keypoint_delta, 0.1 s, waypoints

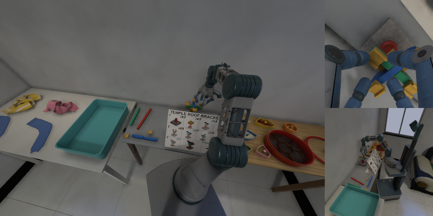R 310 598 604, -3 100 3, -98 -3 18, 45, tips 0 -32 157, 32 0 157, 0 32 158, -32 0 157. Base. Head -15 48. Camera 1552, 0 74 67, 100 0 0

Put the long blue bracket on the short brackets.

R460485503498500500507501499t500499500i501500500m500500500r499500500 B500500500 E503500
